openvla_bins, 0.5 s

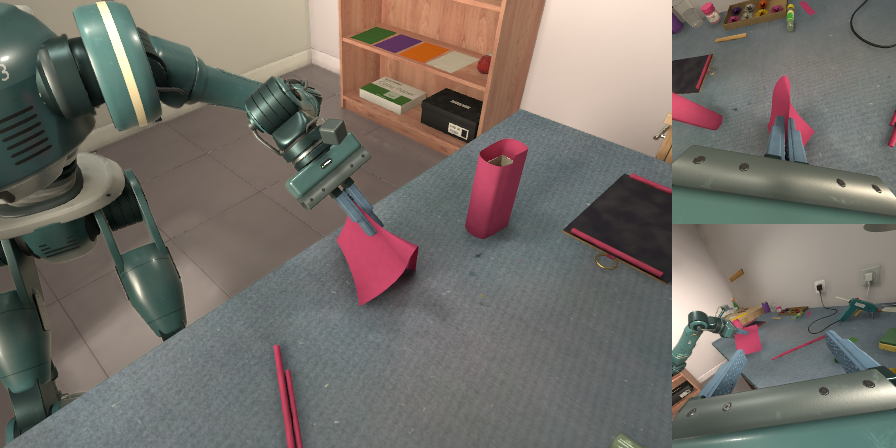R -377 97 430, 100 2 3, 0 73 -68, 110. L 49 1 671, 63 76 14, -74 65 -16, 2. Camera 567, -3 -75 -66

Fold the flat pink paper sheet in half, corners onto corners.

128 128 128 128 128 128 255 149 116 112 166 161 88 8
